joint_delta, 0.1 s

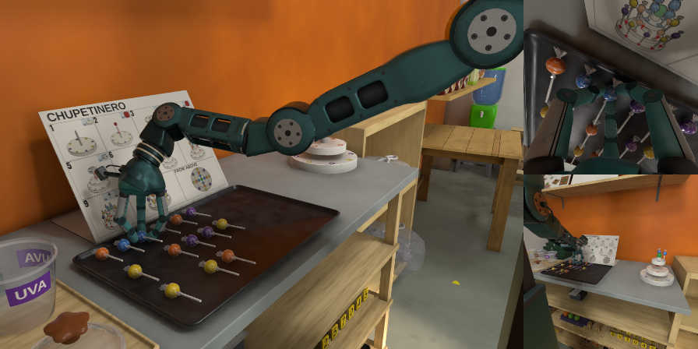R joints 1 55 42 43 -78 111, 682 76 842, 5 11 -99, -41 -90 -12, 19, tips 0 -18 153, 15 9 153, -15 9 152. Torso joints 603. Base. Camera 211 733 1237, 28 -90 -33, -95 -30 -1

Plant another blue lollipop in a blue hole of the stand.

R500500499500500500485t500511495i489493494m510494495 B500500500
